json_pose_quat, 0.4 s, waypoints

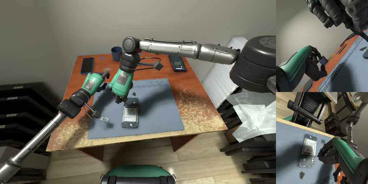R 431 58 840, 14 7 -99, -90 41 -10, 0, tips 12 38 124, 21 48 122, 4 55 123, -9 33 67, -19 34 62. L 550 158 824, 73 -26 -63, -52 38 -76, 10, tips 17 -29 107, 18 -65 108, 6 -43 74, -10 -40 66, -21 -40 60. Base. Head 0 44. Camera 148 0 1258, 60 0 -80, 0 -100 0
{"right": {"position": [0.431, 0.058, 0.840], "rotation": [0.078, -0.542, 0.837, -0.011], "gripper": 0.000, "thumb": [0.012, 0.038, 0.124], "index": [0.021, 0.048, 0.122], "middle": [0.004, 0.055, 0.123], "ring": [-0.009, 0.033, 0.067], "little": [-0.019, 0.034, 0.062]}, "left": {"position": [0.550, 0.158, 0.824], "rotation": [0.279, -0.450, 0.784, -0.326], "gripper": 0.010, "thumb": [0.017, -0.029, 0.107], "index": [0.018, -0.065, 0.108], "middle": [0.006, -0.043, 0.074], "ring": [-0.010, -0.040, 0.066], "little": [-0.021, -0.040, 0.060]}, "base": [0.000, 0.000, 0.000], "head": [0.003, 0.766]}

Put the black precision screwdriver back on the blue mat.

{"right": {"position": [0.430, 0.059, 0.841], "rotation": [0.078, -0.527, 0.846, -0.013], "thumb": [0.011, 0.046, 0.122], "index": [0.020, 0.047, 0.122], "middle": [0.005, 0.049, 0.120], "little": [-0.018, 0.034, 0.063]}, "left": {"thumb": [0.017, -0.028, 0.107], "ring": [-0.010, -0.040, 0.065]}, "head": [0.004, 0.766]}
